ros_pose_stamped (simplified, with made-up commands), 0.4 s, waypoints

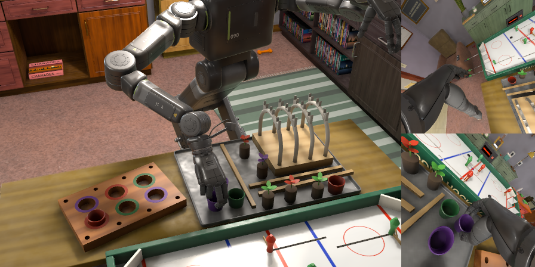R 548 -410 43, 0 0 -100, 99 -13 0, 43, tips 15 17 124, 24 75 125, 6 76 125, -10 41 63, -21 39 57. L 599 81 426, -1 0 -100, -100 0 1, 96, tips 15 12 123, 21 -106 124, 4 -106 125, -13 -107 122, -28 -104 102. Base. Camera 1406 -931 979, -71 40 -58, 50 87 -2
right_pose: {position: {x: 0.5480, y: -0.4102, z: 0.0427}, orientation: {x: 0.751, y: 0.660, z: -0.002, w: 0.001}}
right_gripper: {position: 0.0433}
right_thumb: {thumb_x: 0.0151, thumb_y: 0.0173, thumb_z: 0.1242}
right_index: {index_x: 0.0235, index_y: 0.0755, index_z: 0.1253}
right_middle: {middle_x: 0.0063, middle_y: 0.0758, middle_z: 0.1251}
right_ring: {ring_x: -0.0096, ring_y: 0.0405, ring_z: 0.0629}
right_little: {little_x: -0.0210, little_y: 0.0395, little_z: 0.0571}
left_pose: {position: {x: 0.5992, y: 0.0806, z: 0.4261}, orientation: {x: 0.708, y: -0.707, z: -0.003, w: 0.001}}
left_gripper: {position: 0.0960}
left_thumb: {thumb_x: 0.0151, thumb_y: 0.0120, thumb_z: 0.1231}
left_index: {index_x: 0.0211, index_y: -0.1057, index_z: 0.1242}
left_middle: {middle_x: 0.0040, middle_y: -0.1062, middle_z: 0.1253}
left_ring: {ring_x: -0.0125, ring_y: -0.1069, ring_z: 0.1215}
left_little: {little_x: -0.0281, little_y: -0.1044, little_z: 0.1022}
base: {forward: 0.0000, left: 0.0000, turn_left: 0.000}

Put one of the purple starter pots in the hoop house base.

right_pose: {position: {x: 0.5389, y: -0.4274, z: 0.0707}, orientation: {x: 0.758, y: 0.652, z: 0.000, w: -0.001}}
right_gripper: {position: 0.0285}
right_thumb: {thumb_x: 0.0160, thumb_y: 0.0290, thumb_z: 0.1225}
right_index: {index_x: 0.0236, index_y: 0.0685, index_z: 0.1247}
right_middle: {middle_x: 0.0063, middle_y: 0.0679, middle_z: 0.1235}
right_ring: {ring_x: -0.0095, ring_y: 0.0405, ring_z: 0.0589}
right_little: {little_x: -0.0205, little_y: 0.0400, little_z: 0.0544}
left_pose: {position: {x: 0.5993, y: 0.0808, z: 0.4261}, orientation: {x: 0.707, y: -0.707, z: -0.003, w: 0.001}}
base: {forward: 0.0001, left: 0.0000, turn_left: 0.000}
